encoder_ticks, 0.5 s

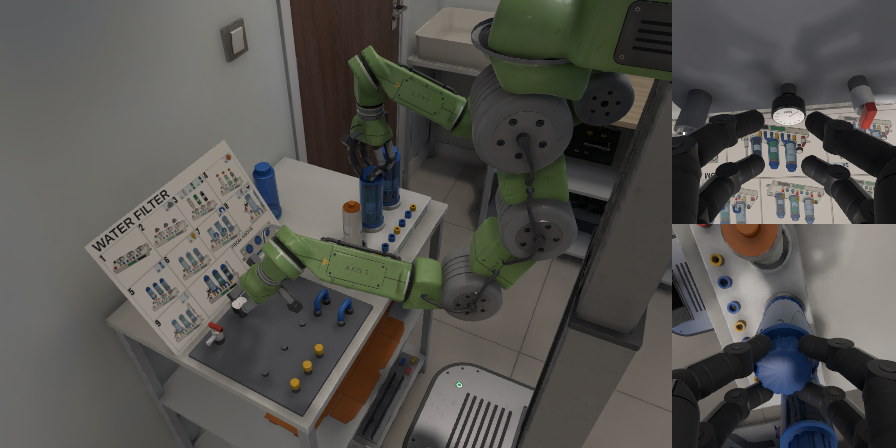R joints -17 -28 78 65 113 156 143, 432 -94 205, 0 -1 -100, 97 -23 0, 18, tips 19 -16 146, 18 18 146, -18 16 146, -18 -16 145. L joints 21 -18 30 93 44 -89 -95, 527 288 106, 56 -10 -82, 18 98 0, 28, tips 18 22 147, 18 -22 147, -18 -22 147, -18 22 147. Torso joints 819. Base. Camera -12 793 912, 40 -64 -66, -87 -49 -5
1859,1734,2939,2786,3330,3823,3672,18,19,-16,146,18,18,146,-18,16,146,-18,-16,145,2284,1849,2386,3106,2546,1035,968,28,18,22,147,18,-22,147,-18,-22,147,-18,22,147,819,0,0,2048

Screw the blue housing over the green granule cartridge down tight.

1859,1737,2939,2784,3327,3828,3677,30,19,-24,146,18,26,146,-18,25,146,-18,-24,146,2284,1849,2386,3105,2546,1035,968,28,18,22,147,18,-22,147,-18,-22,147,-18,22,147,819,0,0,2048
